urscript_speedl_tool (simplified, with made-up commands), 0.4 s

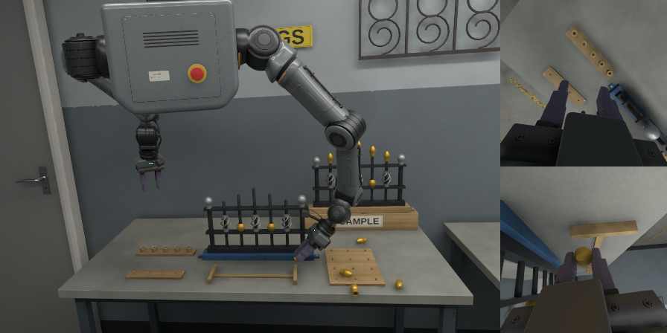R 139 641 1242, -68 74 4, -1 5 -100, 25. L -404 394 1391, -9 98 17, 88 0 48, 44. Base. Camera 1468, -1 24 97, 100 6 0

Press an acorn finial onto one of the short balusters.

right: speedl(in_tool([-0.099, -0.017, -0.079, -0.43, 0.63, -0.64]), a=5)
right: rq_move(255)
left: speedl(in_tool([0.000, 0.000, 0.000, 0.00, 0.00, 0.00]), a=5)
left: rq_move(136)
set_base([0.000, 0.000, 0.000])
